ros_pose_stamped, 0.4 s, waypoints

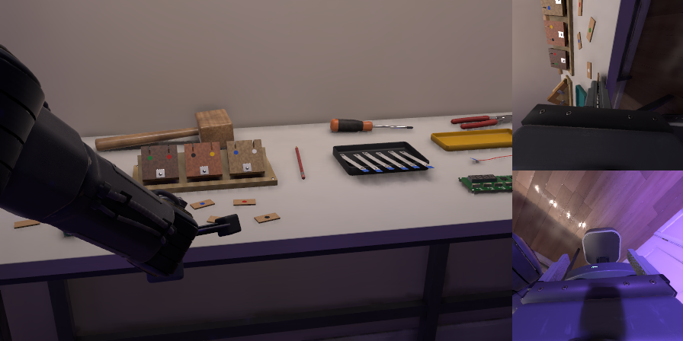R 376 25 321, 0 0 -100, 0 -100 0, 110. L 189 530 20, -62 60 -51, 38 -35 -86, 2. Camera 728 34 444, -54 74 -40, 81 59 -1
right_pose: {position: {x: 0.3764, y: 0.0252, z: 0.3206}, orientation: {x: 1.000, y: 0.001, z: -0.001, w: 0.001}}
right_gripper: {position: 0.1100}
left_pose: {position: {x: 0.1889, y: 0.5300, z: 0.0201}, orientation: {x: -0.798, y: -0.344, z: 0.190, w: 0.456}}
left_gripper: {position: 0.0020}

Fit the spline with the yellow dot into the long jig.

right_pose: {position: {x: 0.3761, y: 0.0256, z: 0.3207}, orientation: {x: 1.000, y: 0.001, z: 0.000, w: 0.000}}
left_pose: {position: {x: 0.1579, y: 0.5861, z: 0.0836}, orientation: {x: -0.742, y: -0.546, z: 0.149, w: 0.358}}
left_gripper: {position: 0.0000}
